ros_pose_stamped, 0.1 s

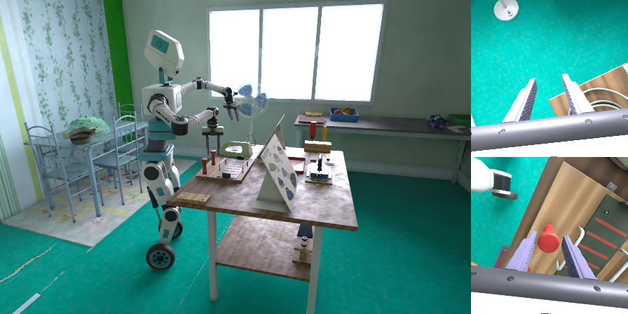R 379 -233 109, 0 0 -100, 100 4 0, 51. L 530 401 196, 24 37 -90, 82 -57 -1, 52. Base. Camera 479 -2008 679, 2 95 -32, 100 -2 0
right_pose: {position: {x: 0.3788, y: -0.2330, z: 0.1092}, orientation: {x: -0.693, y: -0.721, z: 0.000, w: 0.002}}
right_gripper: {position: 0.0510}
left_pose: {position: {x: 0.5301, y: 0.4006, z: 0.1957}, orientation: {x: -0.863, y: -0.451, z: -0.199, w: 0.111}}
left_gripper: {position: 0.0518}
base: {forward: 0.0000, left: 0.0000, turn_left: 0.000}

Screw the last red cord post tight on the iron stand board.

right_pose: {position: {x: 0.3786, y: -0.2333, z: 0.1091}, orientation: {x: -0.513, y: -0.858, z: 0.001, w: 0.001}}
left_pose: {position: {x: 0.5300, y: 0.4006, z: 0.1960}, orientation: {x: -0.863, y: -0.451, z: -0.199, w: 0.111}}
base: {forward: 0.0000, left: 0.0001, turn_left: 0.000}
